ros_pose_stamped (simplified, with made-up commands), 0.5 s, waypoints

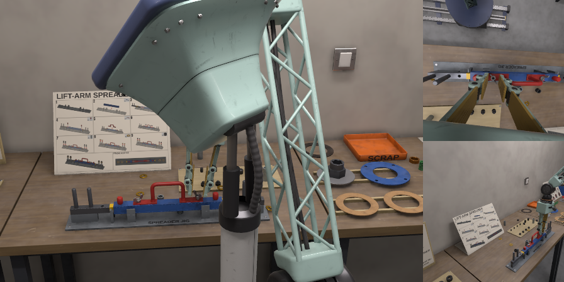R 645 -113 100, 5 11 -99, 53 84 12, 33. Base. Camera -490 549 869, 77 -48 -42, -53 -85 0
pose: {position: {x: 0.6447, y: -0.1128, z: 0.1004}, orientation: {x: 0.279, y: 0.959, z: 0.058, w: 0.010}}
gripper: {position: 0.0325}
base: {forward: 0.0000, left: 0.0000, turn_left: 0.000}

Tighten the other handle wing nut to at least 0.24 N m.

pose: {position: {x: 0.6459, y: -0.1118, z: 0.0970}, orientation: {x: 0.338, y: 0.941, z: 0.031, w: 0.006}}
gripper: {position: 0.0085}
base: {forward: -0.0001, left: 0.0001, turn_left: 0.000}
